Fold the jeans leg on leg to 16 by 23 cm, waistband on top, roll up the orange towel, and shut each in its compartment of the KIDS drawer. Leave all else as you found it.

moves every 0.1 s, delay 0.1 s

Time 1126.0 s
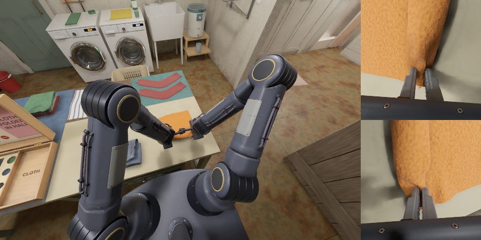C556 R517684355489592538474460588004e563562331 L476685342489592538526539412014e461558301 E484556

R500495499489500496500 L499494501489499497500
R499494501488500496500 L499494501488499496500
R498494502488500497500 L499494501488500496504
R499495501486500496500 L499494501486500496500
R499496500485500496500 L499495501485500496500
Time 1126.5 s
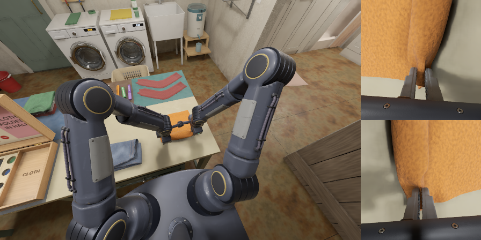C556 R518681355495598519472480594004e556556327 L476682343494598519528520406013e443560306 E484556

R498496500484500496504 L499495502485500496500
R498496501484500496500 L499495502485500495500
R498496501484500496500 L499496502485500495500
R499497502485500495500 L498497503485500495500
R499497503484500495500 L498497503485500495500
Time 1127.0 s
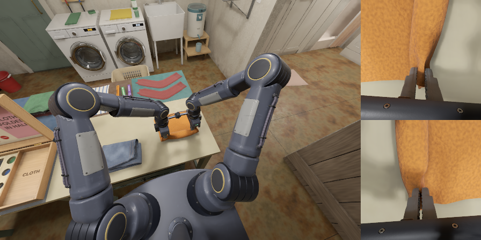C556 R517680356503600491472510596004e560564333 L476680344502600491529490405013e428570311 E484556

R498498504484500495500 L498498504485500495504
R498499504485500496500 L498499504485500496500
R498499505485500495500 L498499504484500496500
R498500505485500495500 L498500505485500496500
R498500505485500495500 L498500506485500495504
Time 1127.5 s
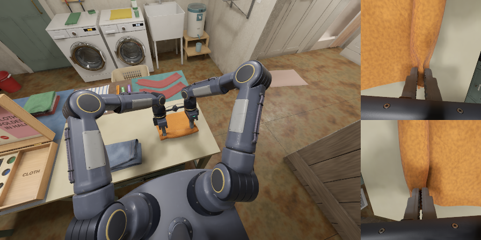C556 R516679359511592463474539588004e556575342 L475679346511592463526461412011e425583318 E484556

R498501506486500496500 L497501506486500496500
R497502507487500496500 L497501507487500497500
R497503507490500497500 L497502507490500497504
R497504508492500497500 L497504508492500498500
R498505508494500498500 L497505508494500498500
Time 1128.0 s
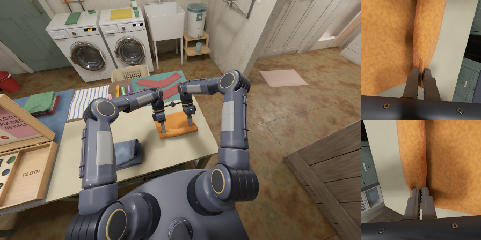C556 R515680363517579441478561576003e549588349 L474679350517579441522439424008e428598323 E484556

R498505506495500498500 L498505506495500499500
R499503504497500499500 L498503504497500499500
R499501501
hold
hold
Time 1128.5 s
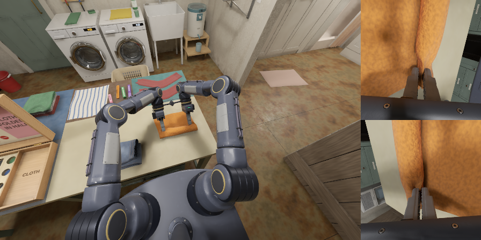C556 R514682366519574435479567571003e544596352 L473681354519574436521433429008e432607325 E484556

hold
R500499499500500500534
hold
hold
hold
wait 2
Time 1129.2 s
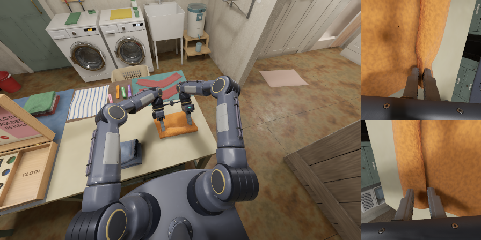C556 R514682366519574435479567571030e544596352 L473681354519574436521433429008e432607325 E484556

hold
R499498501502500500500
R499495504506500501500
R499492505510500503500
R499490505514500505500
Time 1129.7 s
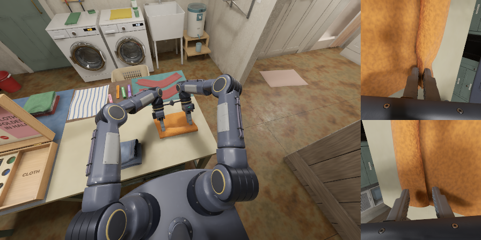C556 R514681367518578440479563575037e545594351 L473682354519574436521433429008e432607325 E484556

R499489503516500505500
R499489502517500505500
R499491501516500505500
R499492500516500505500
R500493499516500504500e515477484
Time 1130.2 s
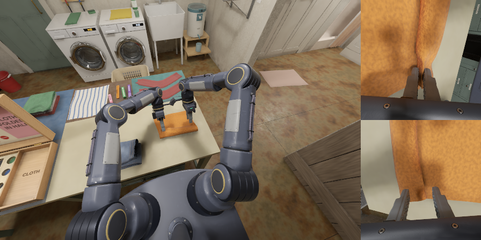C556 R514676369510593465474537589037e552578345 L473681354519574436521433429008e432607325 E484556

R500494498517500504500
R501496495516500505500
R502496492516500505500
R503496490517500505500
R502497489516500505500
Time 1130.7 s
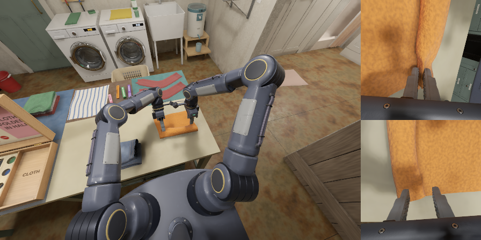C556 R514674367502600495472505596037e559565334 L473682354519574436521433429008e432607326 E484556

R502498489515500504500
R503499489515500504500
R503501489515500504500
R503503489515500504500
R502503490512500503500
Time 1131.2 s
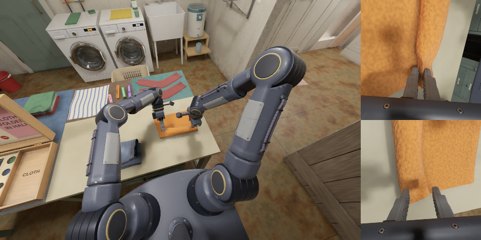C556 R516674362494597524473476593037e558554324 L473682354519574436521433429008e432607326 E484556

R500502491509500503500
R500501494
R500500497502500501500
hold
hold
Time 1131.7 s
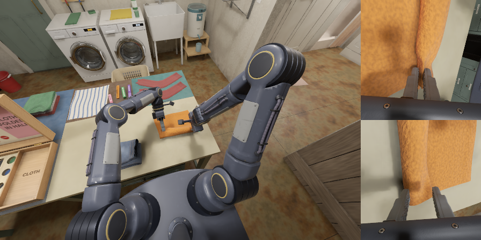C556 R517675359490594534474465590037e553550321 L473682354519574436521433429008e432607326 E484556

R500501497
R501503495
R502505494
R502507494
R501509496
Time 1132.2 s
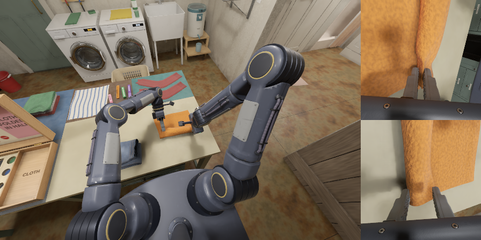C556 R517677357490593534474464590037e554551322 L473682354519574436521433429008e432607326 E484556

R500509498
R500509499
R500510500
R499510500
R499509500
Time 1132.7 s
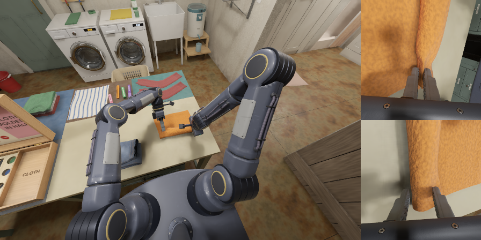C556 R517682357490593534474464590037e555556327 L473682354519574436521433429008e432607326 E484556

R500508500
R500505499
R499502499
hold
hold
R500500499
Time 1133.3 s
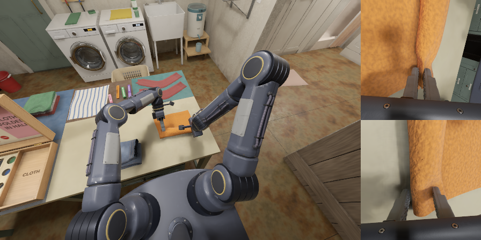C556 R517685357490593534474464590037e556560331 L473682354519574436521433429008e432607326 E484556

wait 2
L500499499503500501500
L500499499506500502500
L499498500510500503500
L499498501514500504500
L499498501516500504500
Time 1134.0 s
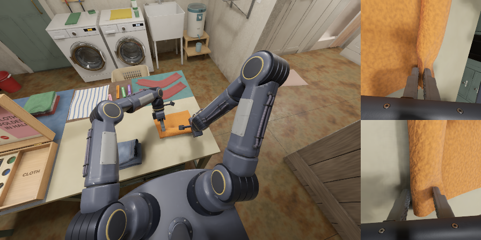C556 R517686357490593534474464590037e556560331 L473681354516581444523442422008e430602325 E484556

L499499501516500504500
L499499501515500505504
L500499501514500504500
L500499500512500503500
L499499500510500503500
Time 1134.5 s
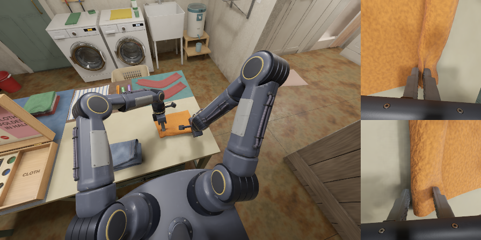C556 R517686357490593534474464590037e556560331 L473681355509594468526467409008e427587320 E484556

hold
hold
hold
hold
hold
L498499503506500501529
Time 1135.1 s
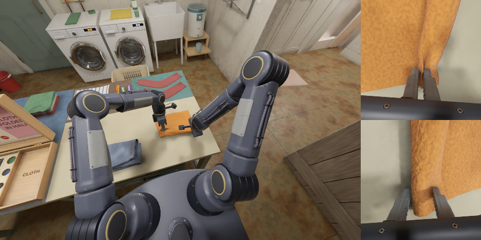C556 R517686357490593534474464590037e556560331 L473681355507596474527473408008e427583318 E484556

L497499507512500503500
L497499508514500504500
L498499507513500504500
L498499504508500502500
hold
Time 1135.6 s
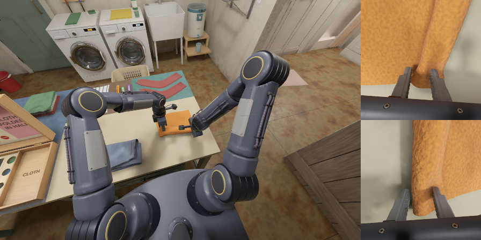C556 R517686358490593534474464590037e556560331 L472681359503600491528491404036e429577315 E484556

hold
hold
hold
L500495500501500501500
L500491500502500501500
L501488499503500501500
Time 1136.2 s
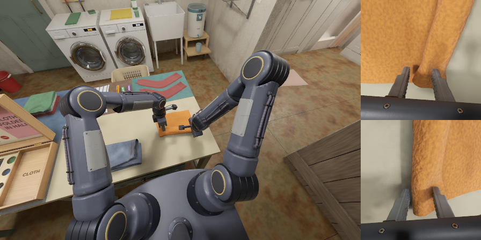C556 R517686357490593534474464590037e556560331 L471680359502600494528494404037e429575315 E484556

L501487498504500501500
L501488496507500502500
L501490493510500503500
L503493489512500504500
L504495487512500504500
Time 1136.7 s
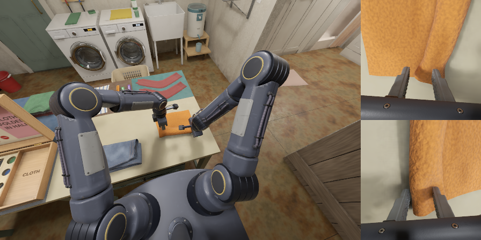C556 R517686357490593534474464590037e556560331 L472675358498600505528505404037e431567310 E484556

R500499499500500500497 L504497486511500503500e515482487
L503499487511500503500e517485489
R500499499500500500509 L503502487510500503500e523487489
R500500499 L503503487510500503500e527488489
L503503489508500503500e525491491
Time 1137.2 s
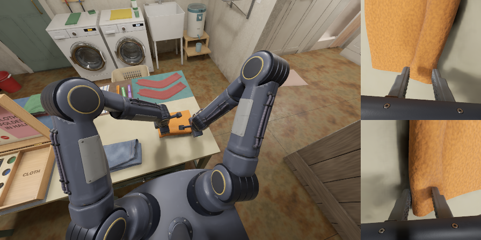C556 R517686358490594534474465590034e556560331 L474674352492596526527527408037e441558303 E484556

L502503492506500502500e520495494
Le511498497
hold
hold
hold
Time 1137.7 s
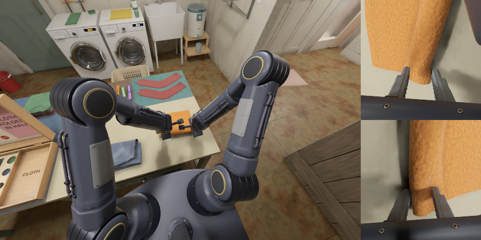C556 R517686358490594534474465590036e556560331 L475675349489593534526536410037e449555300 E484556

hold
hold
L499500501498500499511
L499500504495500498500
L498501508491500497500
L498501509489500497500
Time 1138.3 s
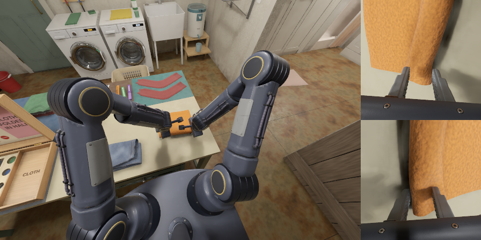C556 R517686358490594534474465590036e556560331 L475676350491595530527531409037e446556301 E484556

L498501509488500496500
L498501508489500496500
L497505507489500496500
L498508506490500497500
L499510504492500497500
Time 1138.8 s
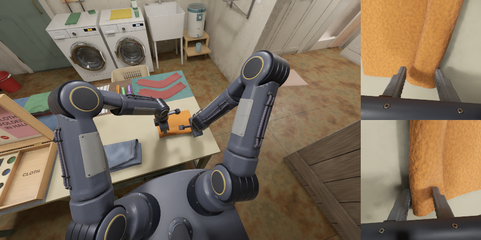C556 R517685358490594534474465590036e556560331 L474678355498600508528509404048e434565309 E484556

L499511502494500498500
L499512501497500499500
L499513500499500500500
L500510499499500500500
L500507499
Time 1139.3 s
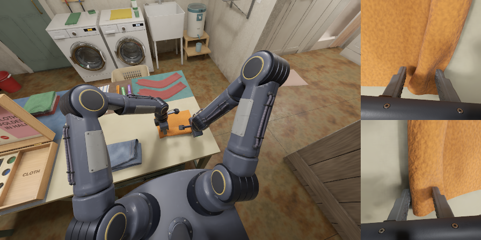C556 R517685357490594534474465590036e556560331 L473684356500600500528500404048e432573314 E484556

L499504499
hold
L499501499
hold
L499501499501500500497
hold
L499501499500500500496
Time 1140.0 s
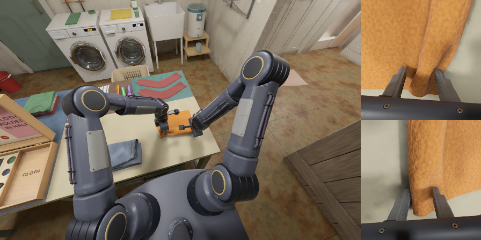C556 R517686358490594534474465590036e556560331 L474685356500600500528500404048e432575315 E484556

hold
L499501499500500501497
hold
L499501499501500500497
hold
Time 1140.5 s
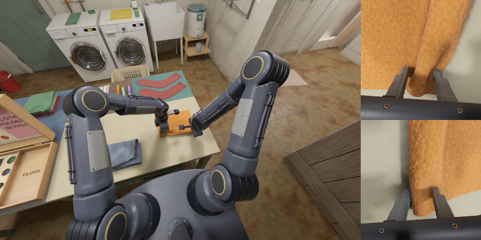C556 R517686358490594534474465590036e556560331 L474685356500600499528499404041e432575315 E484556

L499501500501500500497
hold
L499501499500500501497
hold
L499501499501500500497
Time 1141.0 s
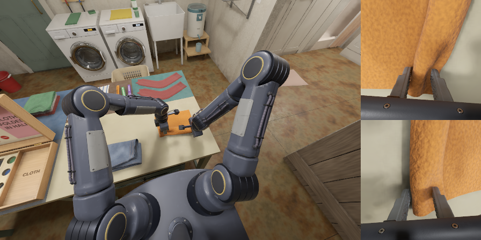C556 R517686358490594534474465590036e556560331 L474685356500600500528500404033e432575315 E484556

L499501499501500500500
L498501499500500500497
hold
L499501500500500501497
hold
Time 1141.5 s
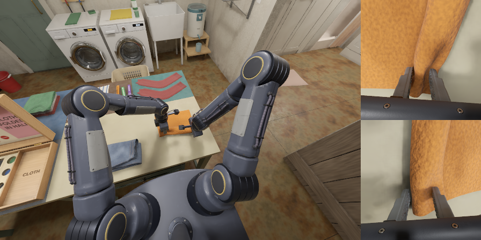C556 R517686358490594534474465590036e556560331 L474685356501600499528499404027e431575315 E484556

L499501499501500500497
hold
L499501499501500500497
hold
L499501499500500501497
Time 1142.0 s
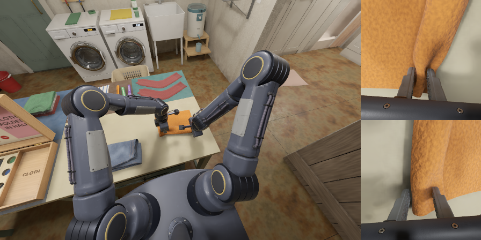C556 R517686358490594534474465590036e556560331 L474685356501600500528500404020e431575315 E484556

hold
L498501499500500500497
hold
hold
L499501499
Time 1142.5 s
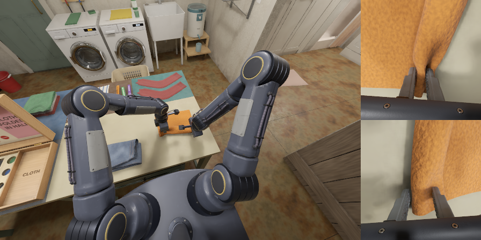C556 R517686358490594534474465590036e556560331 L474685356501600500527500404016e431575315 E484556

hold
L499502498
hold
L499502498
L499502497501500501500
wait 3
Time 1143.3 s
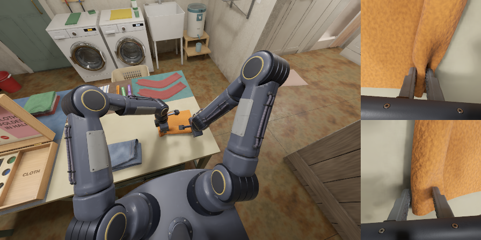C556 R517686358490594534474465590036e556560331 L474685356500600501527501404016e432574315 E484556

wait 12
R500496499500500500510
R500493499
R500490498498501499500
R499488498497501498500
R498487499495500498500
R498488501494500498500
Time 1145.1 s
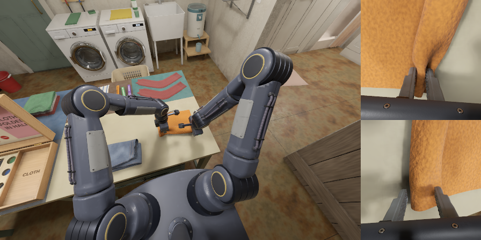C556 R517682357491594532474467591046e553555327 L474685356500600501527501404016e432574315 E484556

R497490504493500498500
R497492505491500498500
R497495506488500497500
R496499506486500496500
R495502505487500496500
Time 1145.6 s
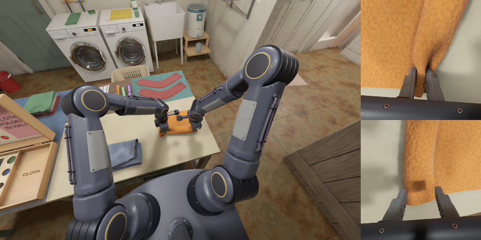C556 R516677360496598517473483595046e554554325 L474685356500600501527501404016e432574315 E484556

R496503504490500497500
R497502502493500499500
hold
hold
hold
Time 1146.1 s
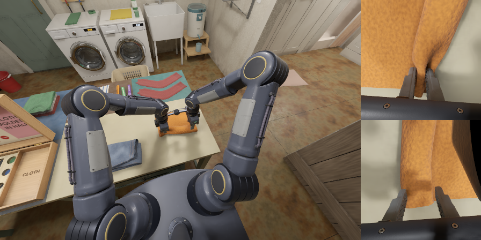C556 R515678362500600500473500596046e556560331 L474685356500600501527501404016e432574314 E484556

R501498497503500500494
R502497495506499501500
R502497493509499502500
R503497493512500503500
R502498492513500503500
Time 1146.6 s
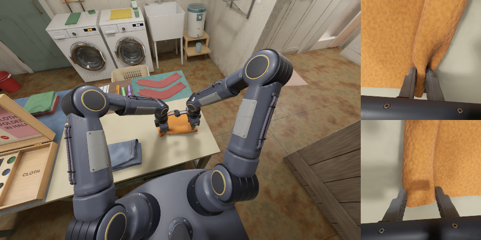C556 R515678361498600508472492596046e556557328 L474685356500600501527501404016e432574315 E484556

R502499491512500503500
R501502493509500503500
R501504494508500502500e481494497
R501505495506500502500e488499501
R500507496504500501500e496504506
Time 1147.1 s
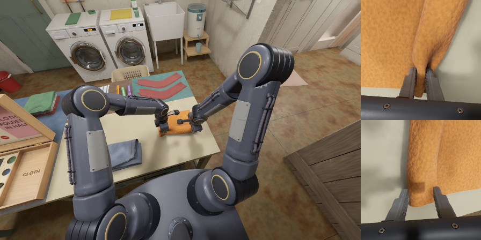C556 R517678358493596527473472592040e547551323 L474685356500600501527501404016e432574315 E484556

R500510498502500501500e502509511
R499511500
R499511500501500500500
R500509500
R500507500
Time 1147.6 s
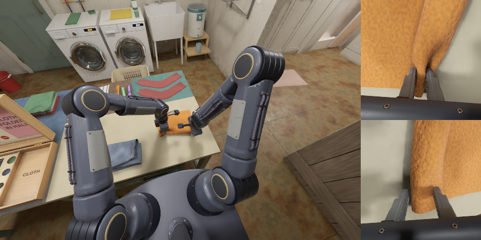C556 R516683357491595531473468591040e548555328 L474686356500600501527501404016e432574315 E484556

R499503500
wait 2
R500500499 L499502498500500500497
L499502498500500500497
hold
L499502498499500501500
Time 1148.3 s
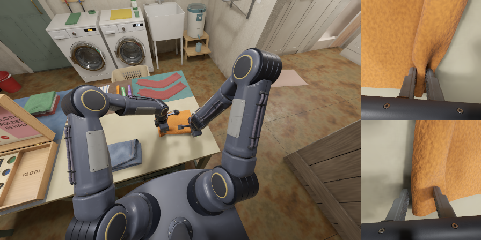C556 R516686357491595531473467591040e549557330 L474686356500600501528501404016e432574315 E484556

L499501497497500500497
L499499496494499499497
L499498495490499497497
L500497495486500496497
L501496494485500496497
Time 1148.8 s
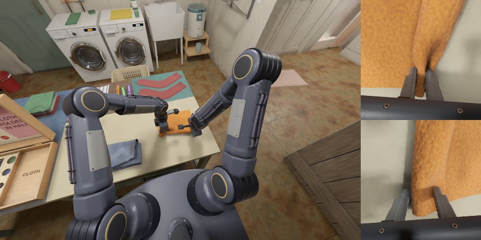C556 R516686357491595531473467591040e549557330 L474685355502600492528492404014e430577316 E484556

L502497494485500496497
L501497494485500496497
L501497495485500495497
L501498495486500495500
L501498495485500496497
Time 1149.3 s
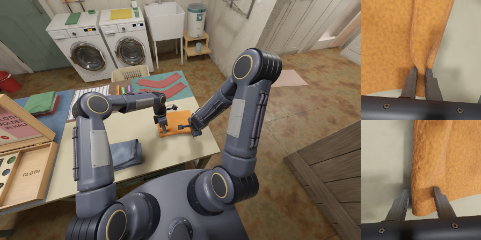C556 R517686357491595531473467591040e549557330 L474683353510593465526464410012e428587320 E484556

L501498495485500496500
L501499495486500496500
L501500494486500496500
L501500495486500496500
L501500496488500496500
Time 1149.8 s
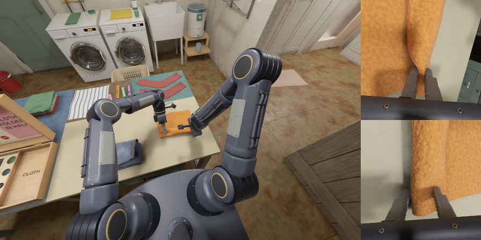C556 R517686357491595531473467591040e549557330 L475683351517580442523440423012e430600324 E484556

L500500496492500498500
L500500497496500499500
hold
hold
R500497499499500500495 L499499499
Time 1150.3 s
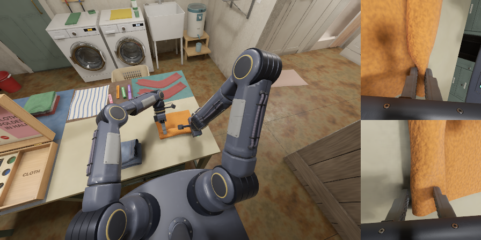C556 R517686357491595531473467591040e549557330 L475683350520571432520429432012e432608326 E484556

R500493498498500499500
R500489498497500499500
R499487500497500499500e482486485
R499489502496501499500
R499493501495501499500e500497496
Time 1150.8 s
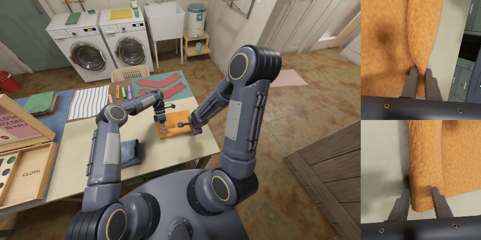C556 R517682357492596528473471592035e543552324 L475683350520571432520429432012e432607326 E484556

R499495500494500499500e513502501
R499494501493499498500e524506505
R499492504490500497500e529510509
R498491506488500496500e524513512
R497494506486500496500
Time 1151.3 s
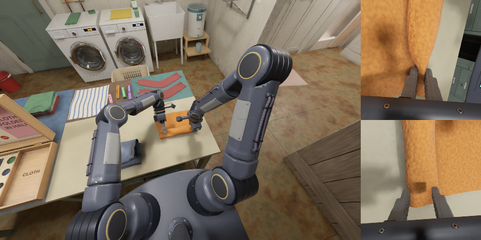C556 R516678359496599515473484595035e550553325 L475683350520571432520429432012e432607326 E484556

R497497506486500496500
R497500506486500496500
R498502505486500496500
R498503505485500496500
R498504505486500496500
